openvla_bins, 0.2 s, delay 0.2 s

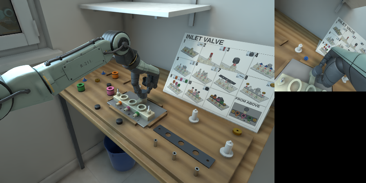R 29 1 707, 3 85 52, 81 -33 49, 13, tips 14 34 147, 21 78 149, 8 54 76, -14 51 68. Base. Camera 448, -2 -86 -52

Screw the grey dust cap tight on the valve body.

128 127 127 127 122 125 25 119 115 131 127 139 131 128 128 129 128 128 128 128 128 128
